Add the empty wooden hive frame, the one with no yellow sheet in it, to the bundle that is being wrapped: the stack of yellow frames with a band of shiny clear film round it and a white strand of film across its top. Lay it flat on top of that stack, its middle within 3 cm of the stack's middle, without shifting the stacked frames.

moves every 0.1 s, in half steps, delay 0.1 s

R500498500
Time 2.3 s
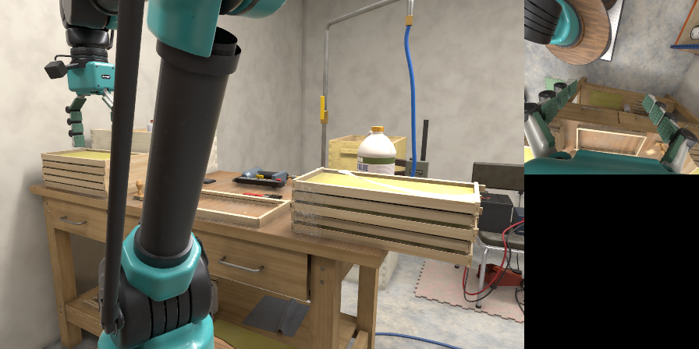C511 R418521425500600500414500550116

R503498509500506500500
R507498526500514500500
R513500546500522500500
R519502565500528500500
R526504581501532498500
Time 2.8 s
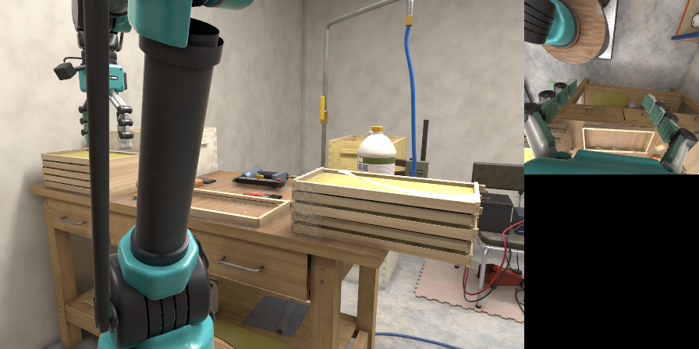C511 R421521437500600499424500566116

R528506592501534498500
R529508598501532498500
R529512598501532498490
R529516598503534499500
R529518598503534499482
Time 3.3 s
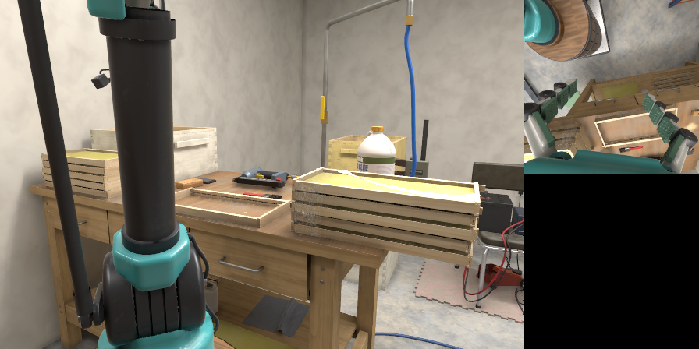C511 R428524461499600499446500584116

R530520596501532498500
R530522596502532497480
R529526595504534498500
R530530593503534499490
R529534591501532498500
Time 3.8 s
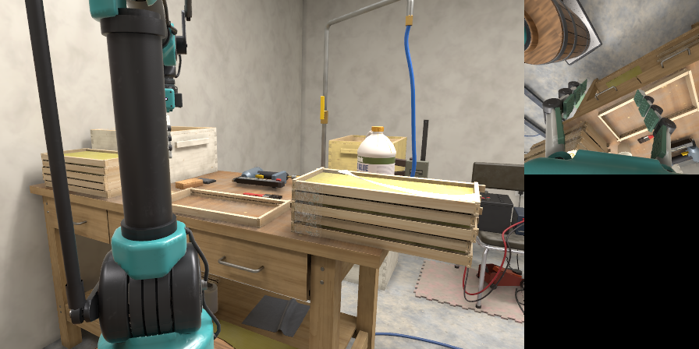C511 R437532488500600499476500597085

R527538590501532498488
R526542589503534499500
R525548586503534499489
R526554581501532498500
R525558576501532498494
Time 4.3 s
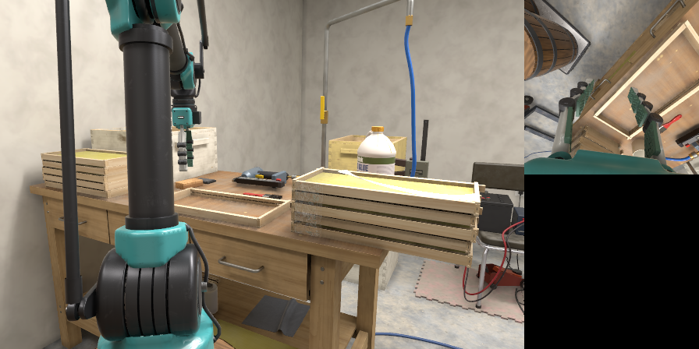C511 R444545512500600499507501600065

R522566569503532499500
R520574561502532501500
R515574546500534500500
R511570531501534498500
R505556515503528499500
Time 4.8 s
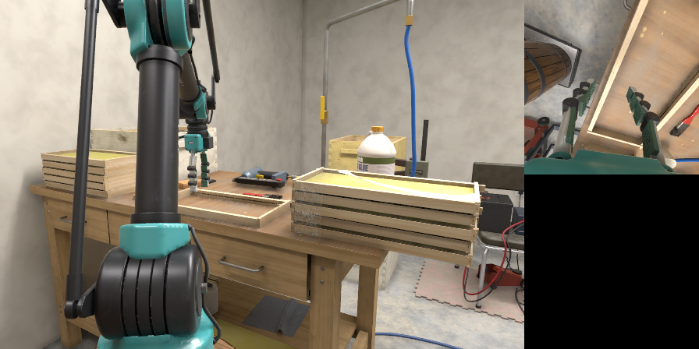C511 R449566528500600499538501592062

R503540507502520501500
R502524501500512500500
hold
hold
hold
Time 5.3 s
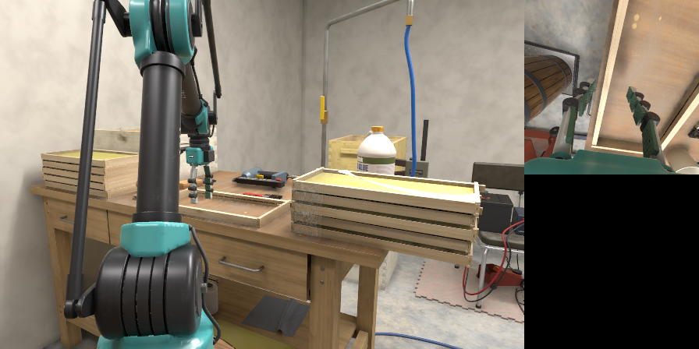C511 R449572529500600500548500588062

R499496497
hold
R501494496
R501494496
hold
R499496497
hold
R501498496500500500486
R502512489
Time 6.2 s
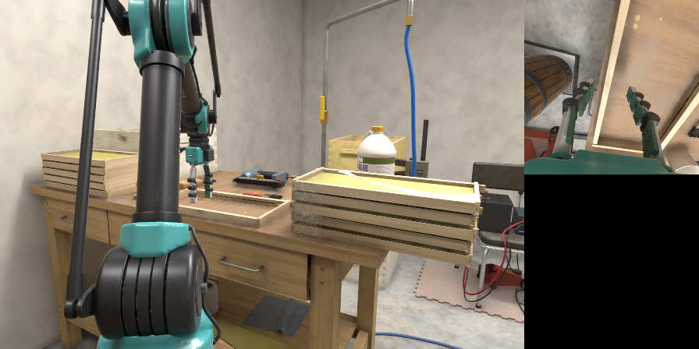C511 R449572528500600500547500588062

R505526482
R505542484
R503552492
R501546498
R499530497
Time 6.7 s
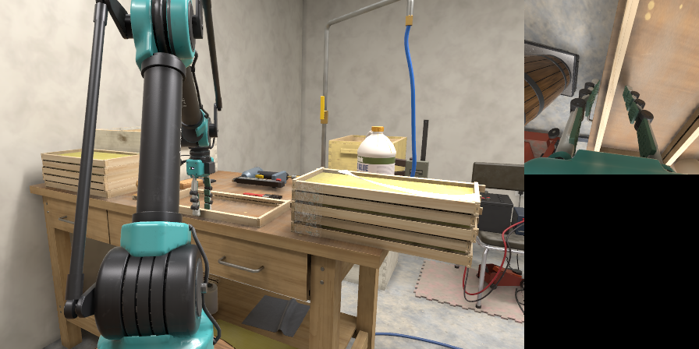C511 R450584526500600500547500588048

R501514498
hold
R499502497500500500460
R499502497500502500460
R499502497499500502460
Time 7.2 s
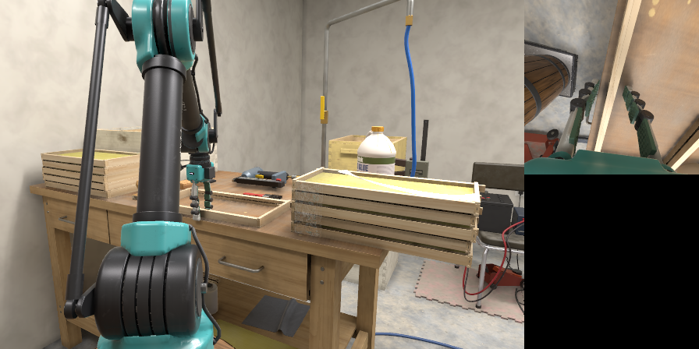C511 R450585526501600501548499588047

R501502498499500502500
R501504498499500502490
R502504501499500502490
R505504503497500501490
R504504505497500501490
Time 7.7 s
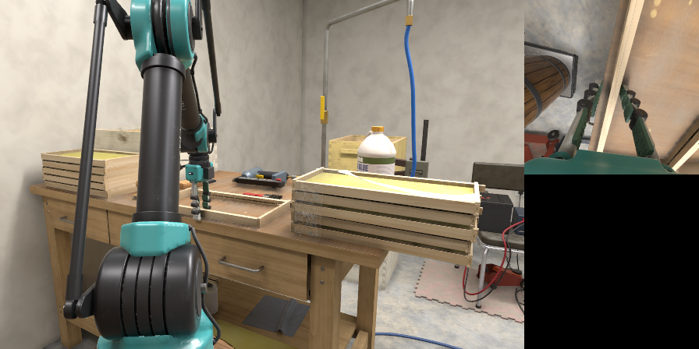C511 R449585525501600501548499588034

R504504505499498502490
R504504505499498502490
R505504503500500500474
R503504502
hold
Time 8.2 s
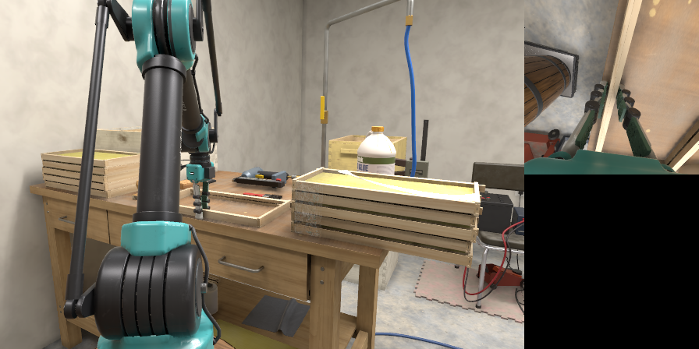C511 R450585525500600500548500588013

hold
R501498498500500500500
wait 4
R501478498
R501454498
R499430497
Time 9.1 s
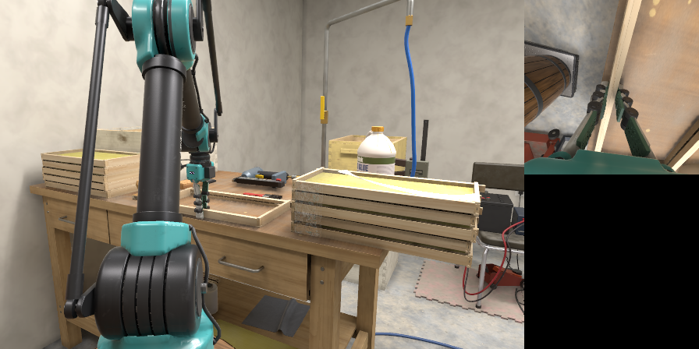C511 R450582525500600499548501588013

R499412497
R502400497
R505394496
R513394492
R523398486
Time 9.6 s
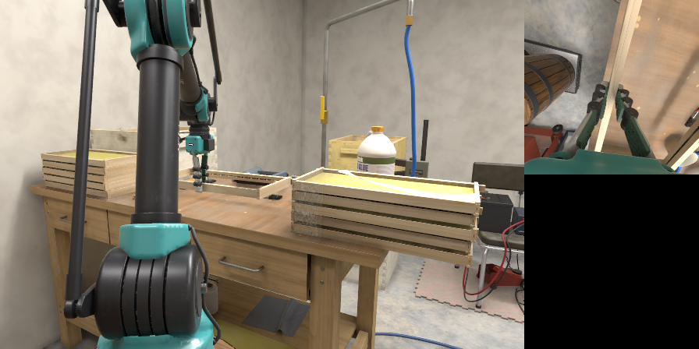C511 R450557525500600499548501588013

R540406479
R556418470
R572442459
R584464452
R590482449501502498500
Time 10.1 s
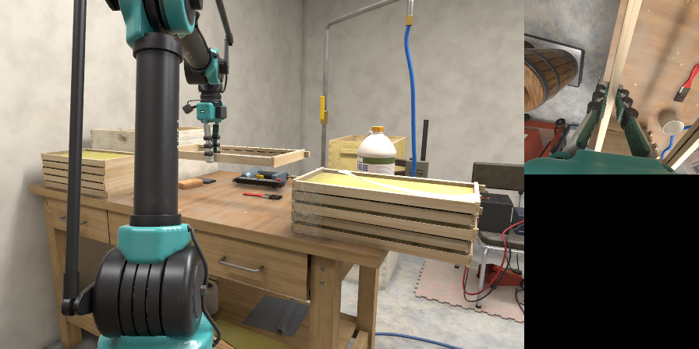C511 R465537517499600500548501588013

R592492450
R592496450
R593498449
R593498449502502497500
R592498450
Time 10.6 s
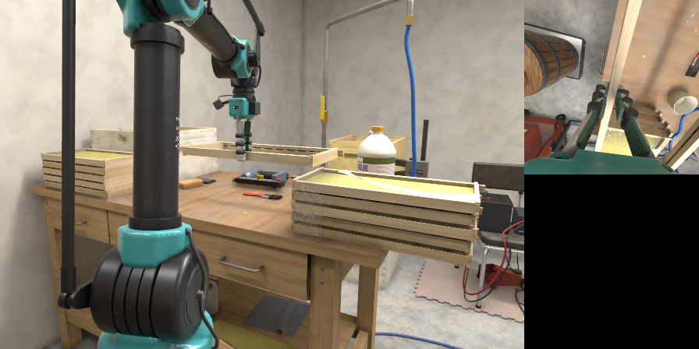C511 R491535504499600500548500588013

R592498450
R592498450
R593496449501502498500
R592496450
R592498450
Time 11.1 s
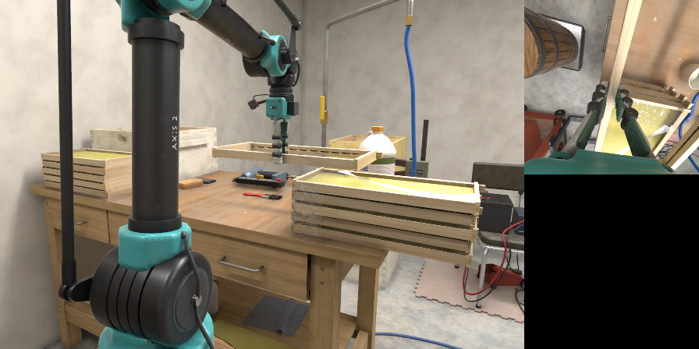C511 R519535489498600501549500587013

R592498450
R592498450
R592498450501502496500
R592498450
R592500450501502498500
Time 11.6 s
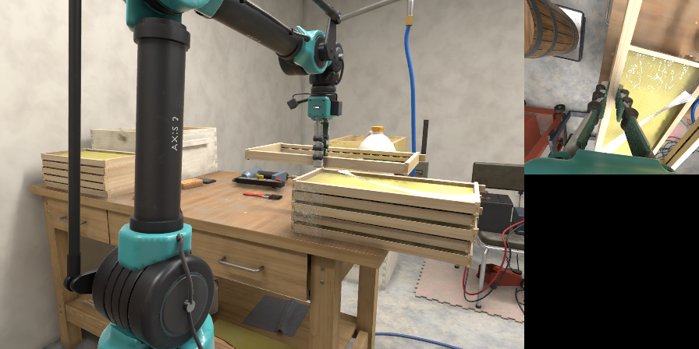C511 R542535477499600501550499587013

R592506450
R588510453
R577516459
R562522467
R540526479
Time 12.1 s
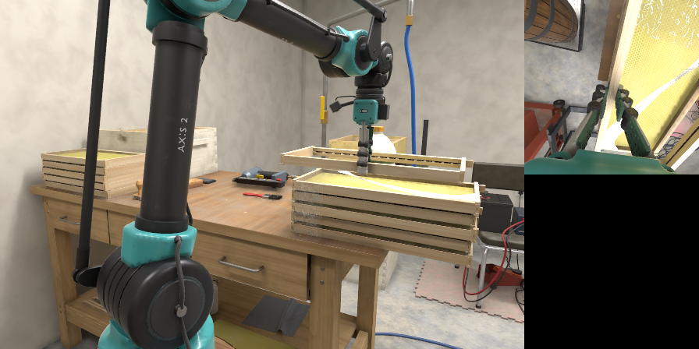C511 R566539464498600502550499586013

R519524489
R507512497
R500502500
hold
hold
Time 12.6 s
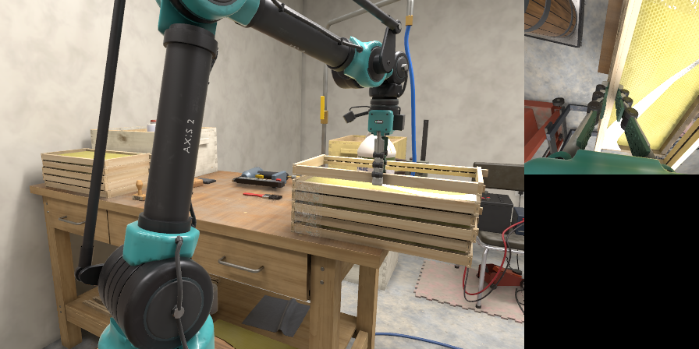C511 R570544462499600501551499586013

hold
R498496499504502498500
R498498499
R497502501
R498504503
R499504502
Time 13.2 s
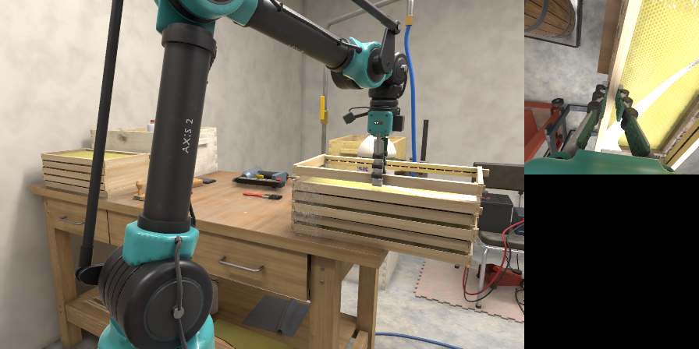C511 R570545462500600502551498586013

R497506501
R498506499
R498506499501498498500
R498506499
R498496499
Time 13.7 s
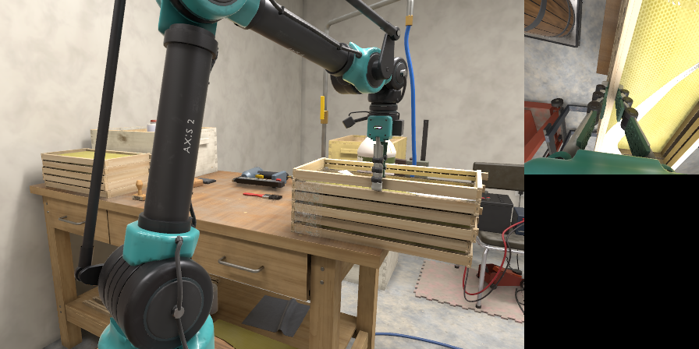C511 R571547462500600503551498586013

R497496501500500500500
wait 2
R498496499
hold
R498498499500500500525
hold
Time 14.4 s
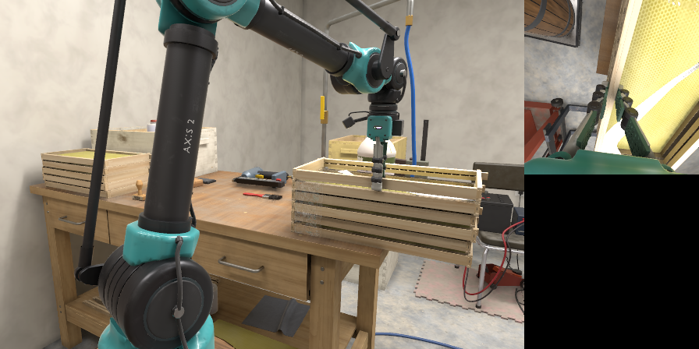C511 R570547462500600502551498586013

hold
hold
hold
hold
hold
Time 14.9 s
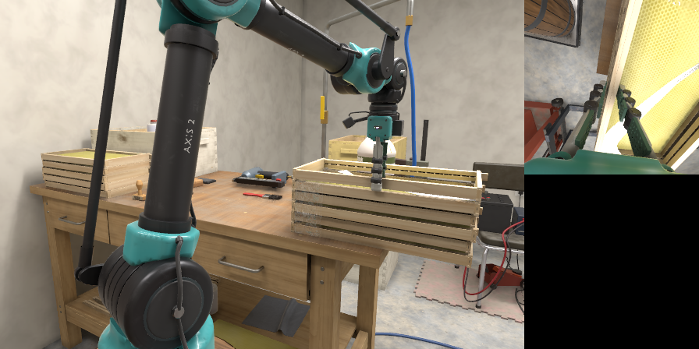C511 R571547462500600502551498586032

hold
R497494501500500500533
R497470498
R495442497500500500540
R488418492500500500540
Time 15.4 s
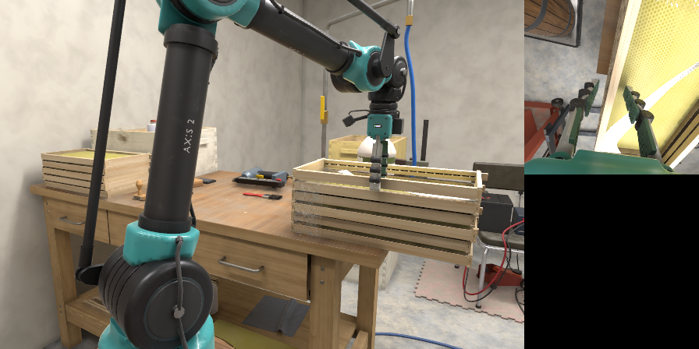C511 R570543462500600502551498586061

R481402485500500500540
R467398474500500500534
R456406464
R455430463
R460456469
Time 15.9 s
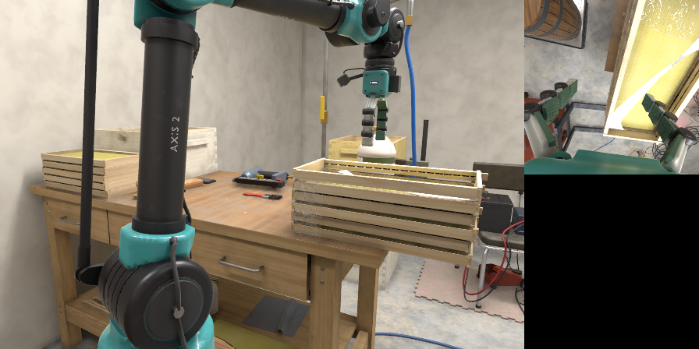C511 R563518456500600502551498586116

R476478482
hold
hold
R498498499
hold
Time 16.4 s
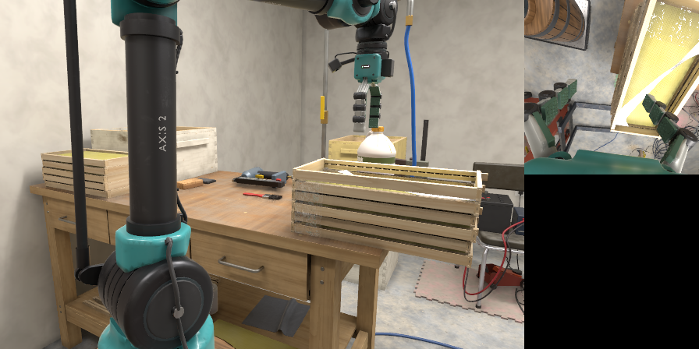C511 R559514453500600502551498586116

hold
R497498501
hold
hold
hold
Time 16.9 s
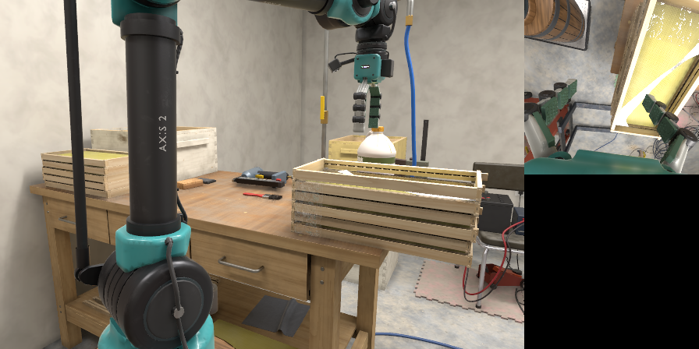C511 R559514453500600502551498586116

hold
hold
hold
hold
hold
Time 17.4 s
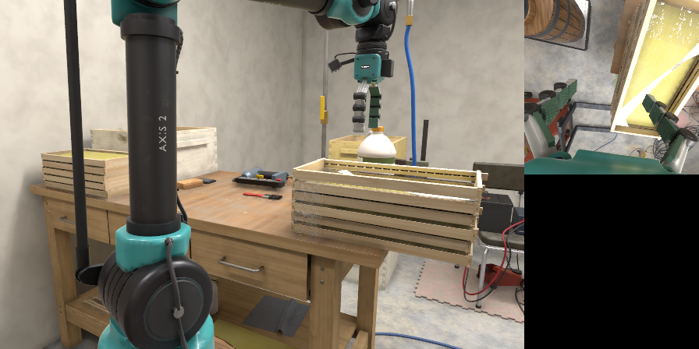C511 R559514453500600502551499586116

done
